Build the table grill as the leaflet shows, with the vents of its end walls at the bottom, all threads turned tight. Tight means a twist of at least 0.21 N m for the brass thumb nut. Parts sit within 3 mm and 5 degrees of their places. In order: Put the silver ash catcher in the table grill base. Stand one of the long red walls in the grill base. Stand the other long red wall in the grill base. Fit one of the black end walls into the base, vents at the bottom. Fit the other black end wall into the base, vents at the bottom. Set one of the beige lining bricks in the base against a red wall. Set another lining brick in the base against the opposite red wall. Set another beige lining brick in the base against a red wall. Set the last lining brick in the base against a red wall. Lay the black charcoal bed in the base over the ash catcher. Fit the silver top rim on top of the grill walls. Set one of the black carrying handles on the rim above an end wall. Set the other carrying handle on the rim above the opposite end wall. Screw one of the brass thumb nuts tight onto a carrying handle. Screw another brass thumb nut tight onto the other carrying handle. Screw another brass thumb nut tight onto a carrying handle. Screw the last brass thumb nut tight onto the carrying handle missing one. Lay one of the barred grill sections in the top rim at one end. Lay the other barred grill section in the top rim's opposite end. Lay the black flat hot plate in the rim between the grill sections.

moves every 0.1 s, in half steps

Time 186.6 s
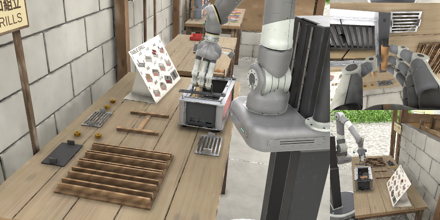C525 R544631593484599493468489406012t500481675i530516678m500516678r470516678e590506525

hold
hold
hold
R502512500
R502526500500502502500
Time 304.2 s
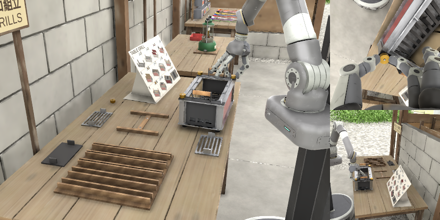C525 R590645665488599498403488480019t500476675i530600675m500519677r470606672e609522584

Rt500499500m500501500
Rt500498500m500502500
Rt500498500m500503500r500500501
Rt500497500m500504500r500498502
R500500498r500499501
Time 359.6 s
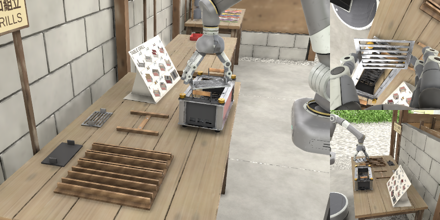C525 R549622591501600494400500492137t500417677i530599675m500578680r470599675e607512524

R500490609498552498500
R500524595500548500500
R501558568500542500500e428544534
R502566534500530500500e442538520
R499556510500518500500
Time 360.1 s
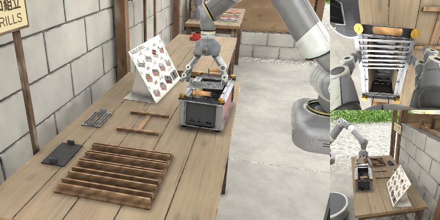C525 R549633610500600492405502531137t500417677i530599675m500578680r470599675e588523533

R502530498502508502500
R502506498502502502500
hold
hold
hold
hold
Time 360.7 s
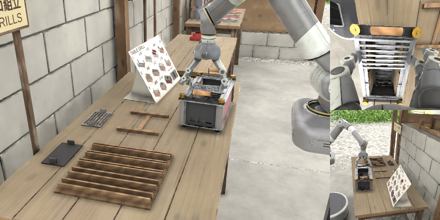C525 R549636610499600493406501533137t500417677i530599675m500578680r470599675e586525533

R500512498498500500500
R500526500496500502500
R500528502
R500518502
R498508502
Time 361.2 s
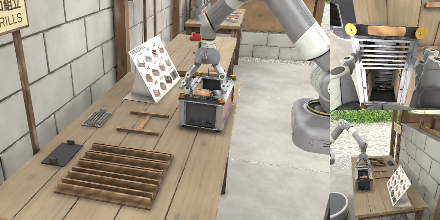C525 R549642610498600491406501533137t500417677i530599675m500578680r470599675e584526535

R497502504502500500500
R498504502508500501500
R499506496512500502500
R501504496512500502500
R501504496508500501500
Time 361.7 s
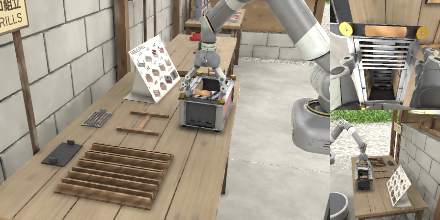C525 R548644610497600498406498533137t500417677i530599675m500577680r470599675e584526532

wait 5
R502500498
hold
hold
hold
R500502500t500517503m500474503
R500500500t500501500m500500501
R500498500t500499500m500501500
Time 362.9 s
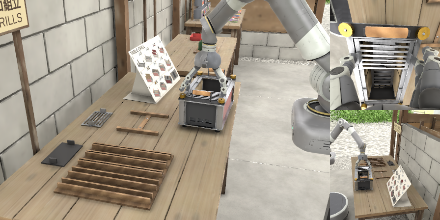C525 R549644609497600500406497533140t500417677i530599675m500580679r470599675e585525531

Rt500497500m500502500
R500498500t500496501m500502501
R500498500m500502501
Rt500498500i500505497m500502500r500505497
Rt500499499i500514491m500503499r500514491
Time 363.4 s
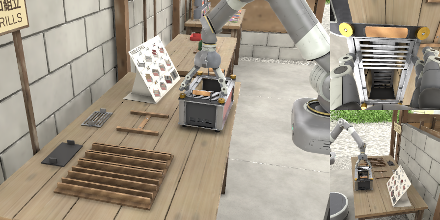C525 R549644609497600500406497533148t500412677i530602673m500583680r470602673e585525531

R500496500t500499499i500515491r500515490
R500474500i500515490m500503499r500515489
R500450500i500512490r500513490
R500438498i500509493m500502499
R500442500t500499500i500506495r500506495e521486487
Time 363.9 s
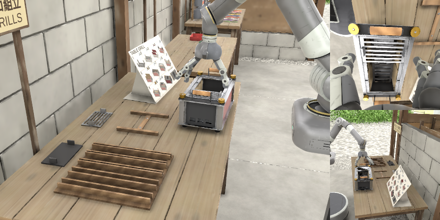C525 R549633609496600500406497533152t500411676i530622659m500587679r470622659e589522529

R500466500
R500490500i500501499
hold
hold
Ri500503497 B501500500
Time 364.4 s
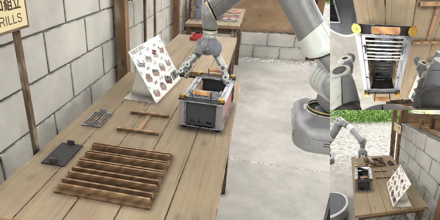C525 R549630609497600500406497533152t500410676i530622660m500587678r470624657e591521528

B508500496
B520500488
B534499480
B545499474
B553499471
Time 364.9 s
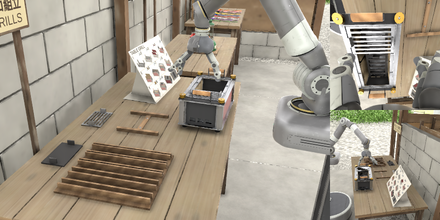C525 R540630622497600500408497539152t500410676i530622659m500587678r470624657e579521537

R500500502 B558499468
B559498466
B555498467
B548499472
B538499479
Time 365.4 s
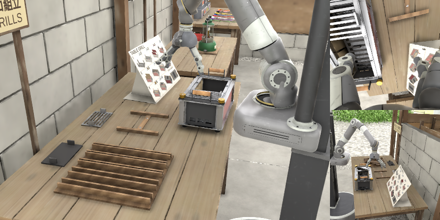C525 R525630646497600500413497550152t500410676i530622659m500587678r470624657e553521557

B526500485
R502498498 B512500493
hold
hold
R500500500
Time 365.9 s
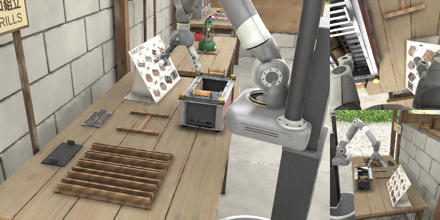C525 R523630650497600500414497552152t500410676i530622659m500587678r470624657e548521562

hold
hold
hold
R477502493t500497500m500503500
R449506482500502500500
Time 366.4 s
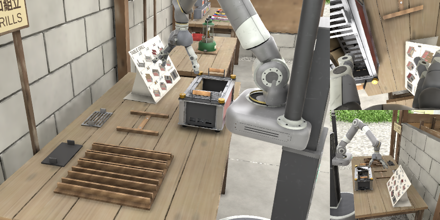C525 R520630649497600500415497552152t500408676i530622659m500589678r470624657e547521562

R418510470500508500500
R397512465498518500500
R390514464496538502500
R392514463495560507500e442542469
R398512463495570509500e443542465
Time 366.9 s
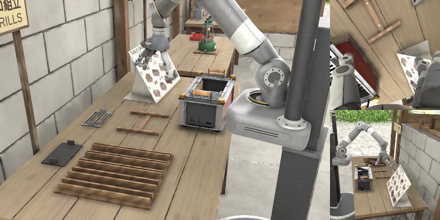C525 R492634639494600499439498579152t500407676i530622659m500590678r470624657e534529556

R405510466495572509500e451540464
R407510468497572510500e455542461
R407512468497572510500e456546455
R403514464499570510500e453552452
R397520465501568510500e453560450
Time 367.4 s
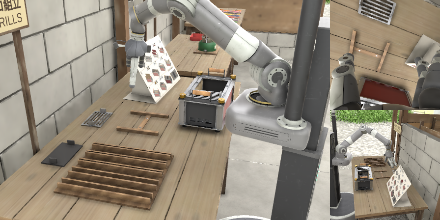C525 R465637629487599503504497600152t500407676i530622659m500590678r470624657e520543544

R392528463501550510500e455566461
R390538464501530506500
R393550467501514504500
R400564473
R417580480
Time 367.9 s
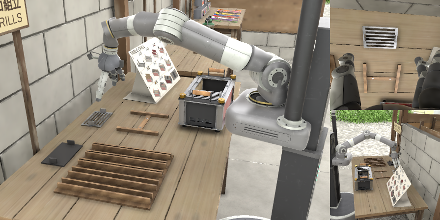C525 R436651620485599507525497597152t500407676i530622659m500590678r470624657e509563540

R434588486
R457580495
R478560501e487542506
R494530503
R500508502
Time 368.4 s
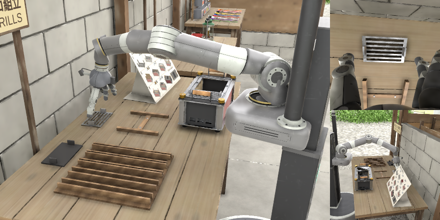C525 R427667619484599507524497597152t500407676i530622659m500590678r470624657e503577543

hold
hold
R500500502
hold
R500508502
R496524501
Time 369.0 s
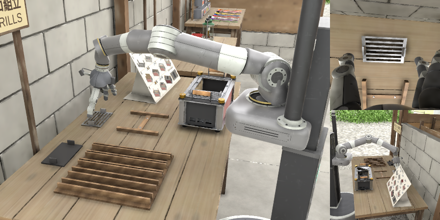C525 R428668619484598507524497597152t500407676i530622659m500590678r470624657e503577543

R492540501
R492546503
R494542503
R496530502
R498518502
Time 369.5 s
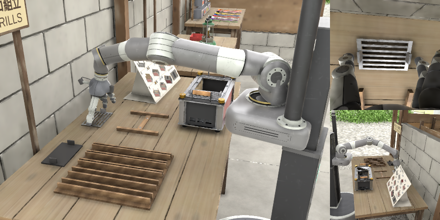C525 R426678619484598507524497597152t500407676i530622659m500590678r470624657e502583545

hold
R500500498
R500500498
hold
Rt500509500i500502498m500492500
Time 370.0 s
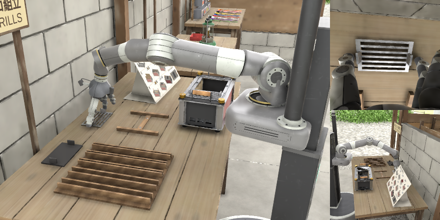C525 R425679619484598507524497597152t500407676i530623659m500590678r470624657e502584546

Rt500513500m500488500
Rt500510499m500489499
Rt500504499m500497499
Rt500502502m500492503r500499501
Rt500515505i500499500m500471505r500495505
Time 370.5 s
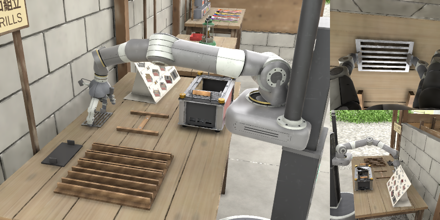C525 R425679619484598507524497597140t500416676i530621660m500580678r470624657e502584545

Rt500529506i500496503m500452503r500493506
Rt500533505i500493505m500448500r500493506
Rt500535504i500494504m500447499r500492506
Ri500497502r500492506
Ri500499500r500492506
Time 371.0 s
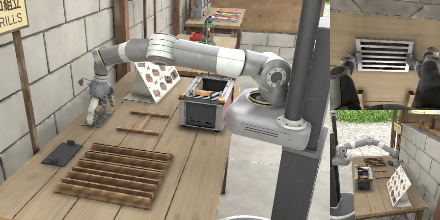C525 R425679619484598506524498597137t500418677i530606671m500578679r470612667e502584546

Rr500492505
Rr500493505
R502488500
R508464499i500505497r500496502
R522432501502500500500r500502499
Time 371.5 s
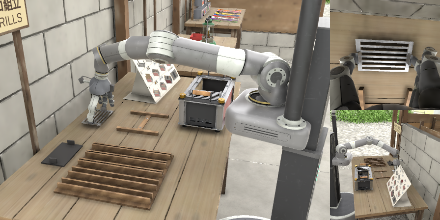C525 R427675619484598507524497597137t500418677i530604673m500578679r470603673e502581545

R543404505r500502498e517438474
R564400510r500499500
R583412516
R600426523r500495502
R611440528r500495502
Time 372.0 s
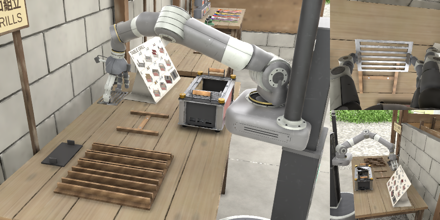C525 R448652623483598508524497597137t500417677i530608671m500577679r470601673e510560538

R615452530498492498500r500495502e536432501
R617462531498478496500r500494502e541432517
R617470535499464496500
R615476534499452496500
R609480530497448494500
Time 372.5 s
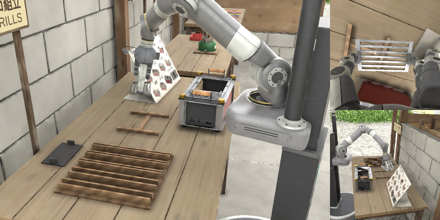C525 R479644632483599502493497600137t500417677i530608671m500577679r470594676e522540544

R601484529497446494500
R594486528498446496500
R590484527499446496500e542466545
R588484527499446496500
R588484525499446494500
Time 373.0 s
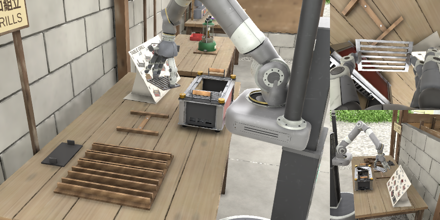C525 R505640639488599493444499583137t500417677i530608671m500577679r470594676e536529557

R592484526501446494500
R594484526501446496500
R596482526499448496500
R605482529501448496500e542480529
R613482532502454498500e542482525
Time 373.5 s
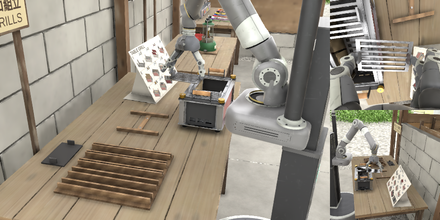C525 R532636647496599491410500544137t500417677i530608671m500577679r470594676e549521567

R617482531502468498500
R617482533500482498500
R615484532
R596496526500500498500
R567514518
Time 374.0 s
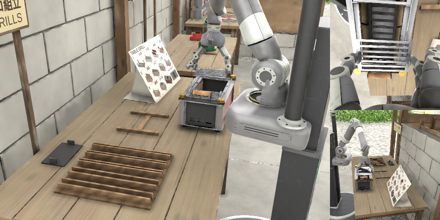C525 R562634655497599490405501532137t500417677i530608671m500577679r470594676e560518574

R536518510
hold
hold
hold
R500498500
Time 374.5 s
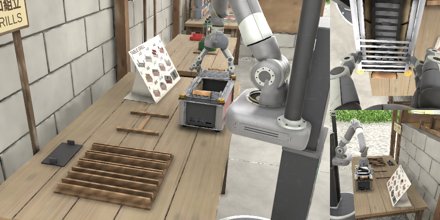C525 R565636656498600490406501533137t500417677i530608671m500577679r470594676e560519577

R500506502
R498520502498500498500
R496526501
R498524500
R500514498
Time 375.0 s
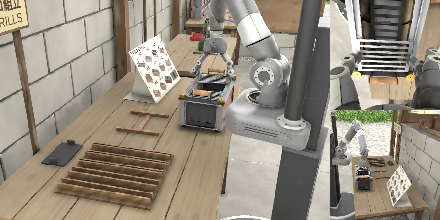C525 R565642656499599489406503533137t500417677i530608671m500577679r470594676e557521580

R496506497
R494502499497500504500
R498504500493500509500
R502506504493500509500
R504506503495500507500
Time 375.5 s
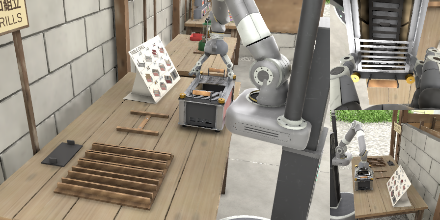C525 R564644656494599485405499533137t500417677i530608671m500577679r470594676e558523583

R502504502497500504500
R502500502
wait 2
R500500500t500526504m500461502
Rt500509502m500487502
R500498500t500499500m500501500
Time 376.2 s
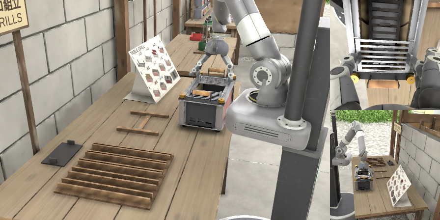C525 R565644656492598484405498533139t500416677i530608671m500579679r470594676e558523585

R500496500t500498500m500502500
Rt500497500m500502500
Rt500496501m500503501
Rt500495500i500508494m500506500r500513493
Rt500498500i500507495r500522488
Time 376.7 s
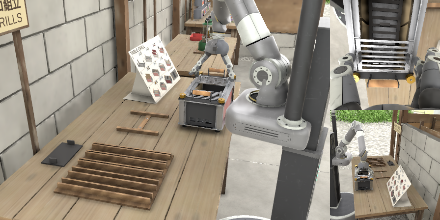C525 R565644657492598484405498533152t500410677i530610669m500585679r470601673e559523585

R500496500t500497499i500513490m500506499
R502476504i500510492r500513492e499496494
R501452506i500506495m500503500r500510492e506490485
R484428498500506500500t500499500i500506495r500509493
R464416485498514500500
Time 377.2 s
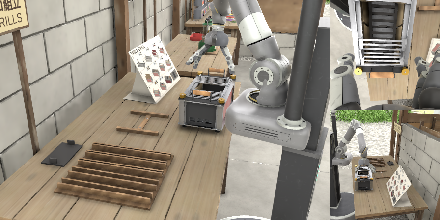C525 R562631657491598484407497536152t500407676i530622659m500591678r470623658e560520580

R435438462498518500500
R412474441500520500500i500502498
R400502428500520500500e496482438
R399514424498522500500e491490445
R402522426498524500500e492492451
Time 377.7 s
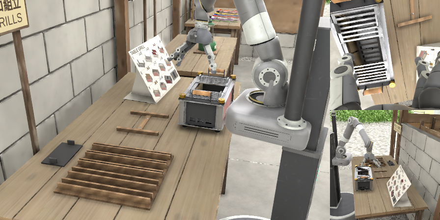C525 R537628639489598486416498554152t500407676i530625657m500591678r470625657e562514564

R406524427500524500500e492494455
R404524428500526500500
R402526426500528502500
R404526426500528502500
R406524427500528502500e472510455
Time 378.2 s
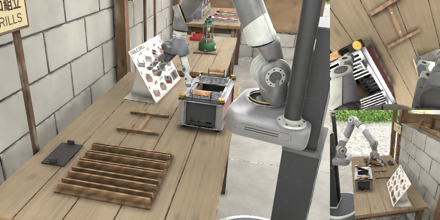C525 R511635619486598490433498574152t500407676i530625657m500591678r470625657e558514552

R404526428500528500500
R402526426500528500500
R402524426500530502500
R404524428500530502500
R404526428500530502500e454532441
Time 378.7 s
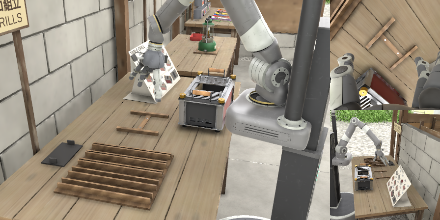C525 R484642598484599495456498590152t500407676i530625657m500591678r470625657e547520538

R404526428500530502500e452540438
R404526428500528502500
R404524428500528502500
R404524428500528502500
R404526428500528502500
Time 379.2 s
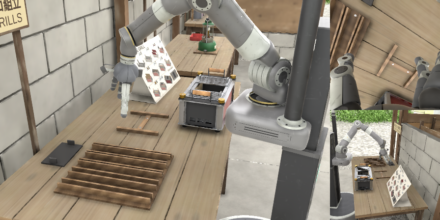C525 R457649578483599500483497599152t500407676i530625657m500591678r470625657e534533521

R404526428500528502500e456568441
R404526428500526502500e457574445
R402526428500524502500
R402526428500524502500
R404524428500522502500
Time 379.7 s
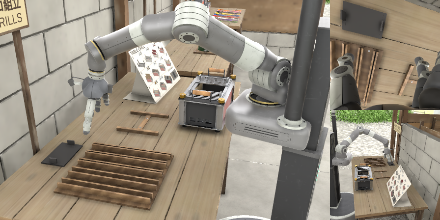C525 R430657557484599504508497600152t500407676i530625657m500591678r470625657e522554507

R404524430500520502500
R407528433500518502500
R412532441498516502500e461586507
R434534456498512502500
R459534477498508502500
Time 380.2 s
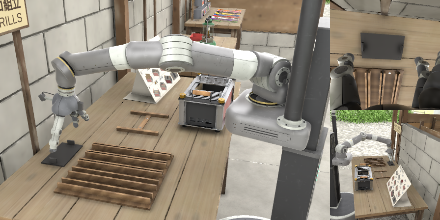C525 R408666541486599507523496597152t500407676i530625657m500591678r470625657e511576507

R481518494499504504500
hold
R500498502
hold
R500502502500500500500
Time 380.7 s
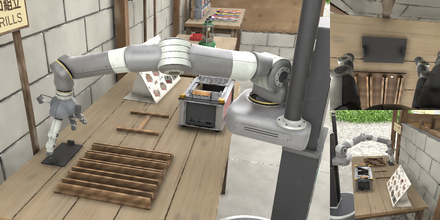C525 R407667541484598507525497597152t500407676i530625657m500591678r470625657e510579508

R498516502
R496532502
R494544503
R492544501
R494538503
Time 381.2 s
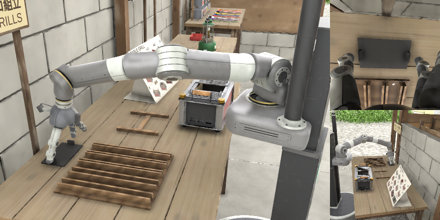C525 R405677541484599507525497597152t500407676i530625657m500591678r470625657e508584509

R496526502
hold
R500502500
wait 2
Rt500509500m500492500
Rt500512500m500488500
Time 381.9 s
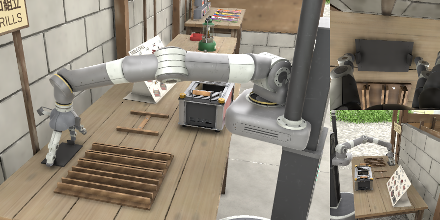C525 R405679541484598507525497597152t500410676i530625657m500588679r470625657e508586510

Rt500511500m500489500
Rt500502501i500499501m500498501
Rt500509504i500495504m500483505r500497502
Rt500523506i500493506m500462505r500494505
Rt500532506i500492506m500450503r500493506
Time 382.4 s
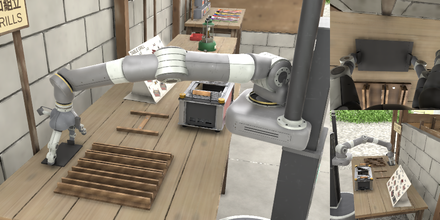C525 R405679541484598507525497597138t500416677i530621660m500578680r470621660e508586510

Ri500492506r500492506
Rt500534503i500492506m500450500r500492506
Ri500492505r500492506
Ri500492505r500492505
Rt500533504i500492505m500449500r500492505
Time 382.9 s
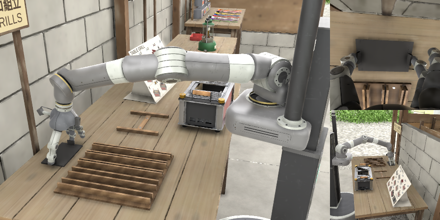C525 R405679541484598507525497597137t500418677i530608669m500578680r470610669e508586510

Ri500492505r500493504
R502488500i500492505r500493504
R506464499i500492504r500494503
R519430504
R540400511r500496501e531426472
